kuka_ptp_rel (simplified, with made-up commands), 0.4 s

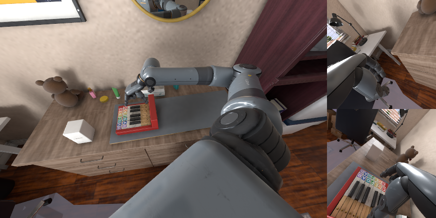R joints 37 76 -42 124 81 -52 -3, 526 -195 192, 1 3 -100, 57 82 2, 69, tips 17 -13 122, 29 101 125, 6 44 75, -13 40 67. L joints -38 70 19 128 40 -58 56, 433 459 179, 3 0 -100, -90 -43 -2, 23, tips 17 -27 124, 25 -67 125, 6 -67 125, -14 -68 121. Torso joints 699. Base. Head -38 52. Camera 109 -81 649, 49 -36 -79, -61 -79 -2

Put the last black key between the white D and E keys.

END
